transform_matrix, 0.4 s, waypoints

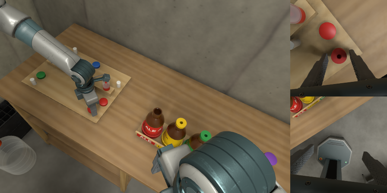R 442 -4 389, 0 0 -100, 0 -100 0, 128. L 347 476 36, 0 0 -100, 16 -99 0, 56. Base. Camera 334 -6 848, 28 48 -83, 92 -37 10
right matrix: 1.000 0.000 -0.002 0.442 0.000 -1.000 -0.002 -0.004 -0.002 0.002 -1.000 0.389; gripper: 0.128
left matrix: 0.987 0.159 0.002 0.347 0.159 -0.987 0.001 0.476 0.002 -0.001 -1.000 0.036; gripper: 0.056
base: 0.000 0.000 0.000

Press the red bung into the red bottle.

right matrix: 1.000 0.000 -0.003 0.442 0.000 -1.000 -0.002 -0.004 -0.003 0.002 -1.000 0.389
left matrix: 0.987 0.160 -0.005 0.347 0.160 -0.987 0.000 0.476 -0.005 -0.001 -1.000 0.035
